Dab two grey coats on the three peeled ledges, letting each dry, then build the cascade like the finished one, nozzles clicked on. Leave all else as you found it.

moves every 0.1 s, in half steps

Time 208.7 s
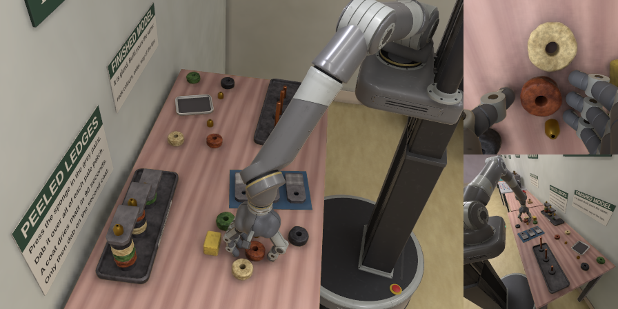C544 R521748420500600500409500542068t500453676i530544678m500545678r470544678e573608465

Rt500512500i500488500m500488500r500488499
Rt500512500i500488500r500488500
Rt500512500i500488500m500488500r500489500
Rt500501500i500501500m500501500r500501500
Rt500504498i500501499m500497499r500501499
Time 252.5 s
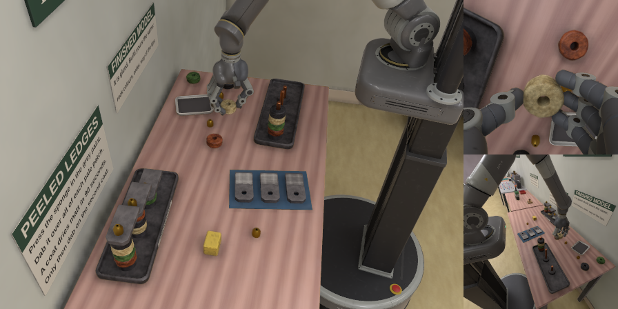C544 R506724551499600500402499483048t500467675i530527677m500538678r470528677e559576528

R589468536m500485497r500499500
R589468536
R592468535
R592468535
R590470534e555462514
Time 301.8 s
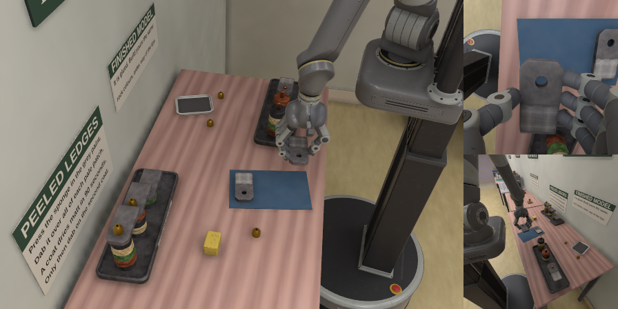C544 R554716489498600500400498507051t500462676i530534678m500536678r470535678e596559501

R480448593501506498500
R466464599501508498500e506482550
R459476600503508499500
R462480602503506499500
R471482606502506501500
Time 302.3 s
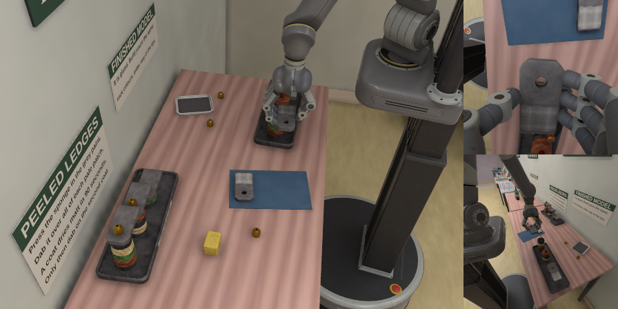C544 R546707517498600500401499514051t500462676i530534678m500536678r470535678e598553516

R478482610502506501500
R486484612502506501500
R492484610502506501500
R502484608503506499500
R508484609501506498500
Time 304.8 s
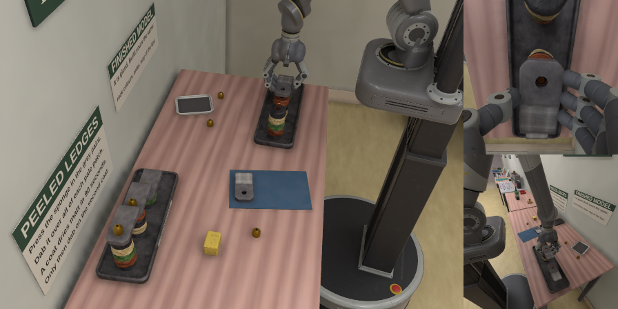C544 R551719572499600501403498523051t500462676i530534678m500536678r470535678e581559543

R500510500
R500510500499500502500
R500508500
R502508501
R500508500
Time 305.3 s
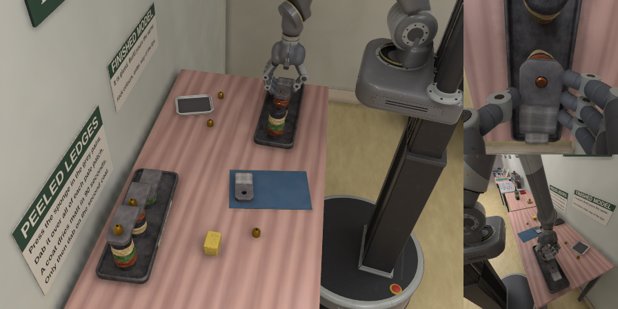C544 R551721572498600500403498523051t500462676i530534678m500536678r470535678e579560546

R500508500
R500508500
R500508500
hold
hold
Rt500511498i500495500m500493499r500493499
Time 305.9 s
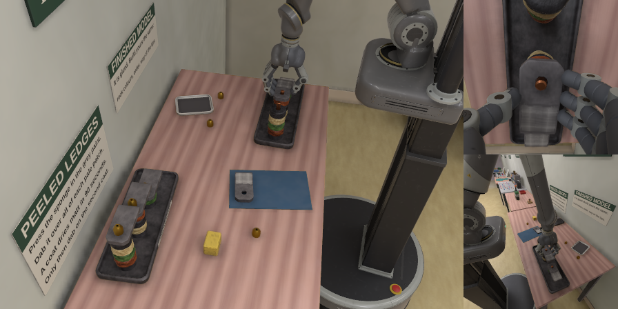C544 R551723572498600500403498523051t500462676i530535678m500536678r470535678e577562547

R502498501t500504500i500498500m500498500r500498500
Rt500499500i500501500m500501500r500501500
R500498500t500498500i500502500m500502500r500502500
Rt500497500i500503500m500503500r500503500
R500492500t500496500i500504500m500504500r500504500
R499472497t500492500i500509500m500507500r500508500
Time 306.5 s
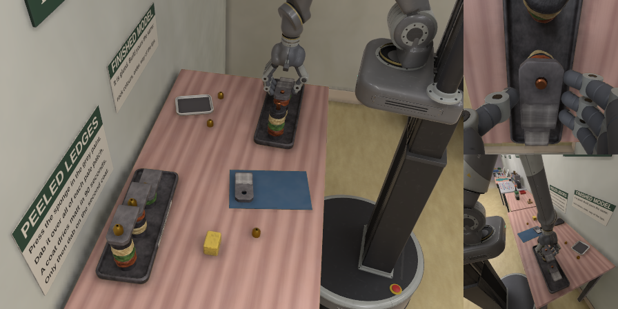C544 R551722572498600501403498523058t500458676i530538678m500539678r470539678e578561547

R497452492t500494500
R488440470
R479440445m500502500
R471458423501498498500
R468478408501494498500
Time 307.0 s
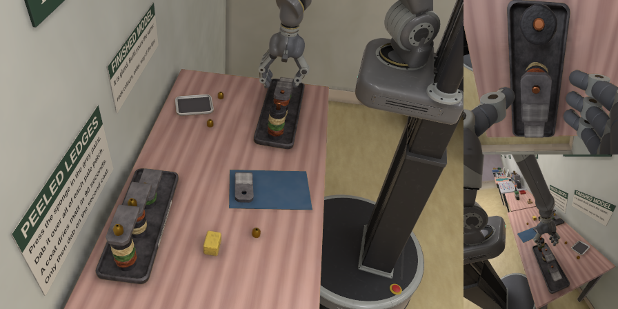C544 R547708561498600501403497522069t500453676i530545678m500545678r470545678e590554534

R466496402499494497500
R464506402498494499500e491510451
R466510402500492500500e488512449
R463510403499492502500e487514451
R465512404497494501500e485516454
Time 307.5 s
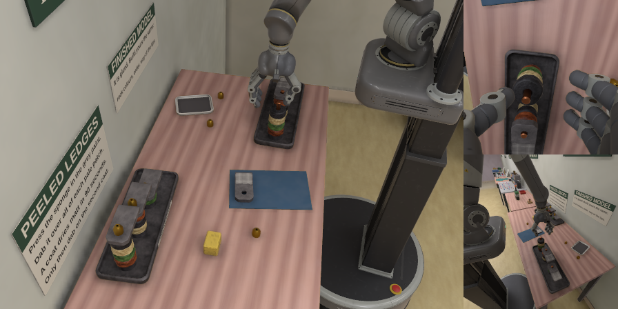C544 R538709537499600501401498516069t500453676i530545678m500545678r470545678e588556520

R463512403497494501500
R463510403500494500500
R466510402500494500500
R466512402499494502500
R465512404499494502500
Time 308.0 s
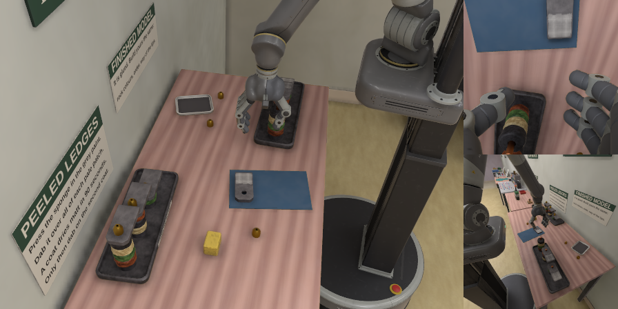C544 R526713508498600501401498510069t500453676i530545678m500545678r470545678e584563506

R466518407497494501500
R468524408497494501500
R468536417499494502500
R472548426500494500500
R480562443498494499500
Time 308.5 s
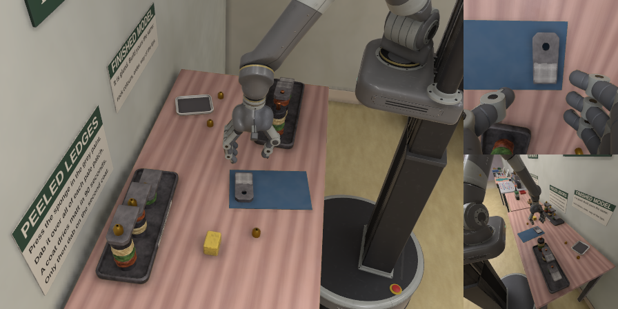C544 R517721484499600501400499505069t500453676i530545678m500545678r470545678e578574492

R485570459497494501500
R490562479
R496546494499498502500
R500524500499498502500e490514493
R501508503e499504497
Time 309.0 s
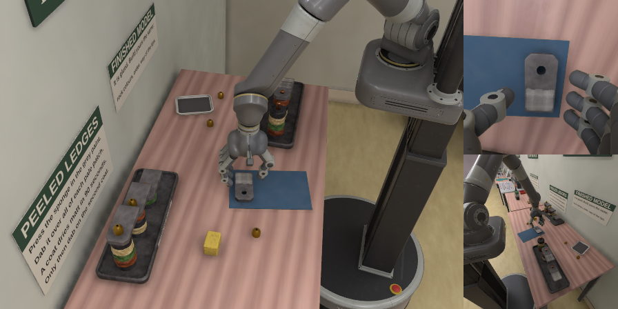C544 R515735478499600501400499501069t500453676i530545678m500545678r470545678e570584487

Re502498501
hold
hold
hold
R500520500
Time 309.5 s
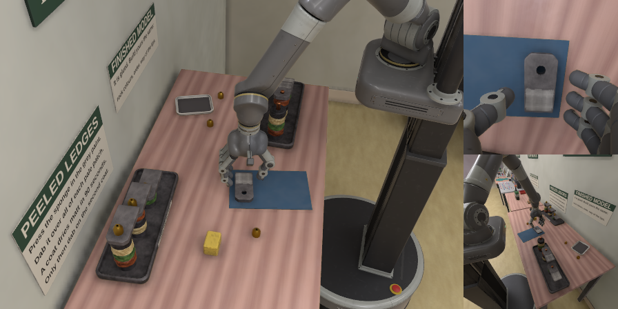C544 R515736478498600500400498501069t500453676i530545678m500545678r470545678e570584487

R500540500
R500548500
R500542500
R502532501
R502524501
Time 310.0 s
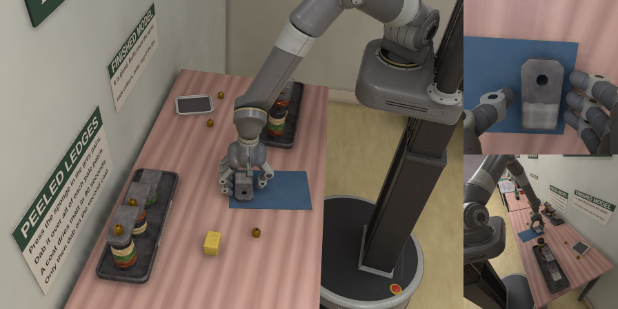C544 R515747478499600500400499501069t500453676i530545678m500545678r470545678e565592485

hold
hold
R500500500
hold
Rt500504500i500496500m500496500r500496500
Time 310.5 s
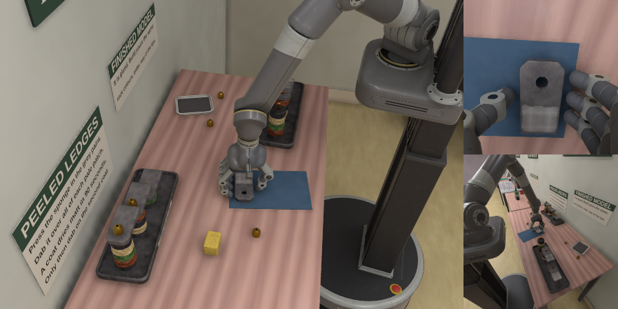C544 R515748478498600500400498501069t500453676i530545678m500545678r470545678e564593485

Rt500512500i500488500m500488500r500488500
Rt500512500i500488500m500488500r500488500
Rt500512500i500488500m500488500r500487500
Rt500501500m500499500r500496500
Rt500506498i500499499m500498499r500498499
Rt500513496i500497498m500495498r500496498
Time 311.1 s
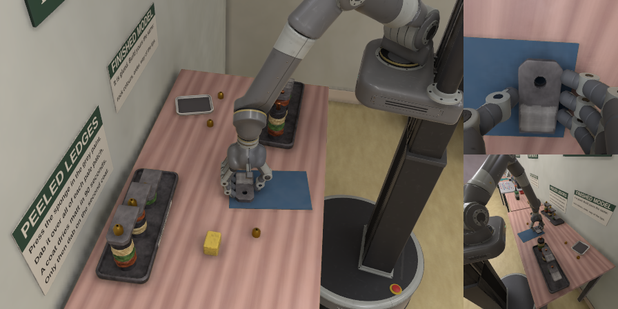C544 R515748478499600500400499501053t500459677i530534679m500536679r470535679e564593485

Rt500518496i500495498m500492498r500493498
Rt500516496r500492498
R499496502i500493498m500491498r500491498
R499492502
R502470501
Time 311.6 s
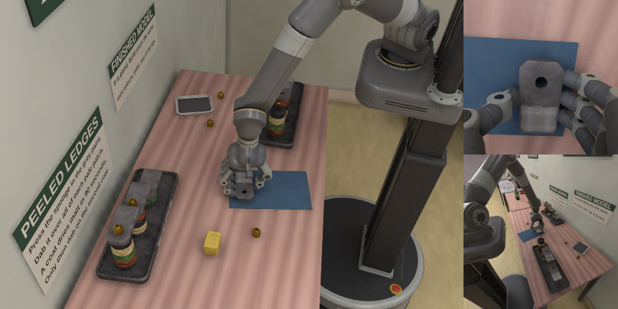C544 R515747478499600500400499501051t500462676i530534678m500536678r470535678e564592486

R503446504500502500500
R504422513500504500500
R512408526500506500500
R519408543500508500500
R525418557500508500500
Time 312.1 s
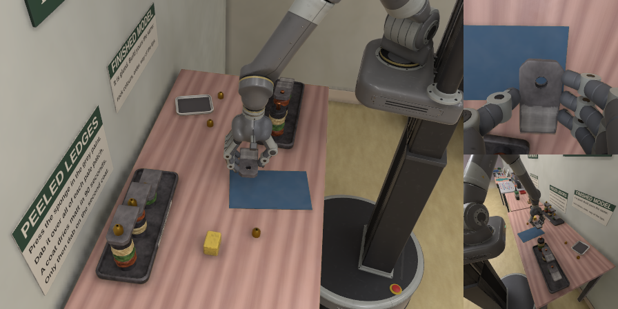C544 R518725485498600500400498507051t500462676i530534678m500536678r470535678e575576492

R529434572501508498500
R533446581501508498500e537450543
R537456588501508498500
R539464591501508498500
R538470593501508498500
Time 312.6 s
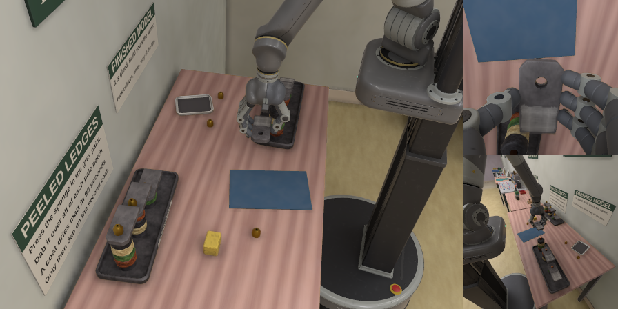C544 R528712508498600500401498514051t500462676i530534678m500536678r470535678e585562506

R538470593501508498500
R538470593503506499500
R538470593503506499500
R539474591501508498500
R537480590501508498500
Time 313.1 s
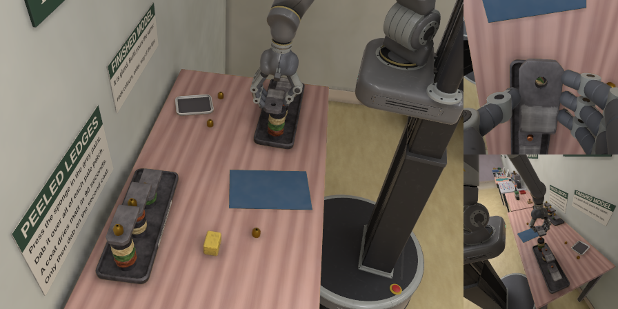C544 R539704533498600500402498521051t500462676i530534678m500536678r470535678e594554521

R536494585
R530508573502504501500
R517522547
R508528520501500498500
R503520504
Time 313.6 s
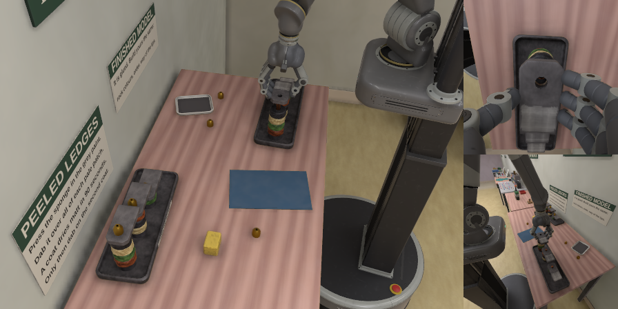C544 R545707547498600500403498523051t500462676i530534678m500536678r470535678e593553528

hold
hold
hold
hold
R498502499
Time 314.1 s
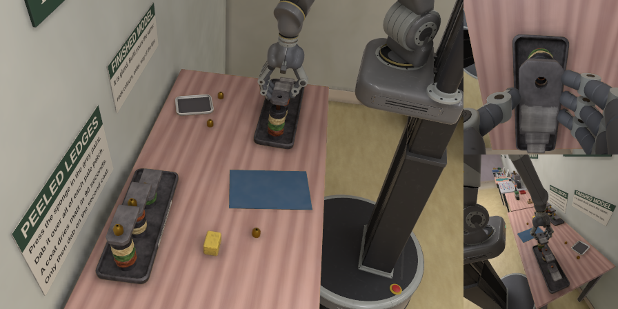C544 R545708546498600500403498523051t500462676i530534678m500536678r470535678e592554527

R498506499
R498508499
R498508499
R500508500
R502510501e490506493
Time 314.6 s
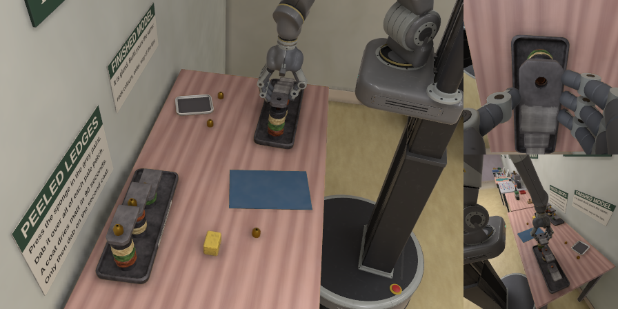C544 R545711546498600500403498523051t500462676i530534678m500536678r470535678e589555527

R499510502
R500508500
R500508500
R500508500
R500508500
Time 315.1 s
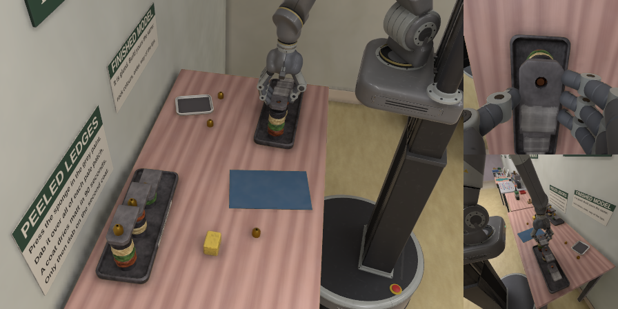C544 R545713546498600500403498523051t500462676i530534678m500536678r470535678e587556526

R500510500
R500510500
R500508500
R500508500
R500508500
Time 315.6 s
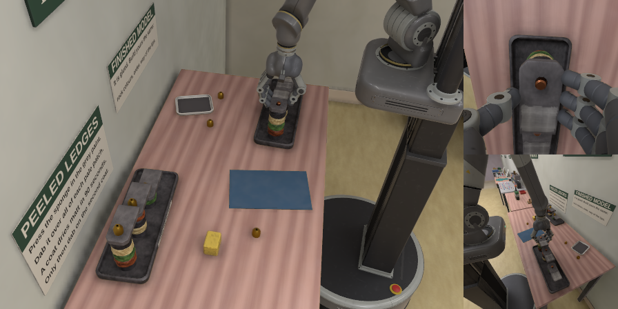C544 R545716546498600500403498523051t500462676i530534678m500536678r470535678e584558527

hold
hold
hold
Rt500508499i500497500m500495499r500495499
Rt500499500i500499500m500499500r500499500
Rt500499500i500501500m500502500r500502500
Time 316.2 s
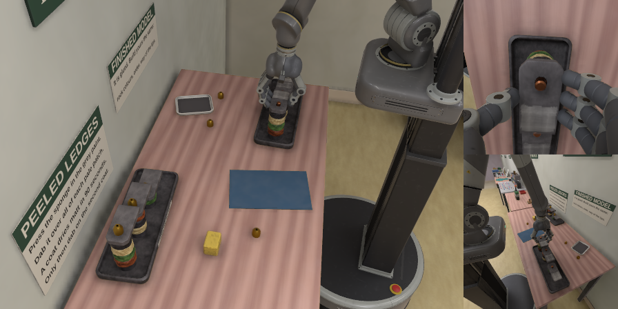C544 R545717546498600500403498523053t500460676i530535678m500536678r470536678e583558527

R502498501t500498500i500503500m500503500r500503500
R502496501t500497500i500504500m500504500r500504500
R500494500t500492500i500509500m500508500r500508500
R500482500t500494500i500508500
R500468500i500506500
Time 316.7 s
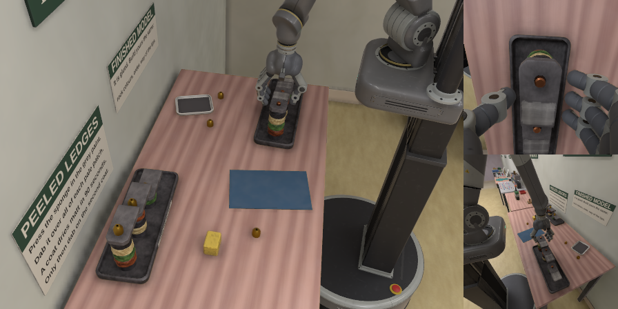C544 R545713546498600500403498523067t500454676i530543678m500544678r470544678e585557527

R503454499t500498500i500503500
R502450501
R500468500
hold
hold
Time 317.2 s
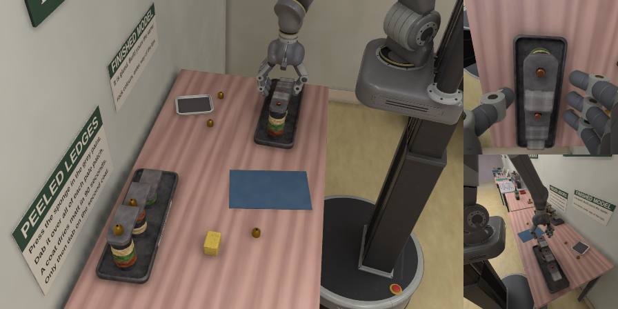C544 R545705546498600500403498523069t500453676i530545678m500545678r470545678e595553527

hold
Ri500501500m500501500r500501500
Rt500493502i500513502m500507502r500512501
Rt500478504i500537500m500521503r500534500
Rt500465502i500557492m500535501r500564488
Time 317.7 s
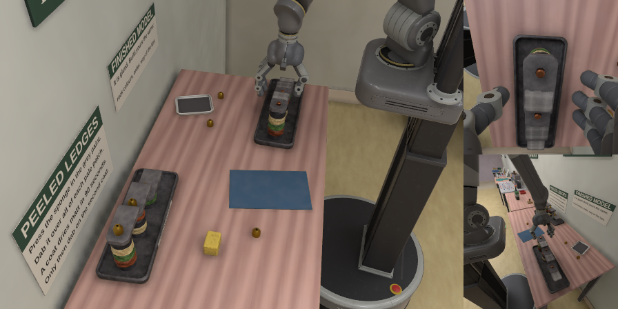C544 R545706546498600500403498523097t500440679i530570680m500559681r470568680e595553527

Rt500463498i500552486m500534498r500556485
Rt500477497i500537484m500524497r500538483
Ri500521486r500520487
Rt500492498i500514489r500512491
Rt500495498i500505496
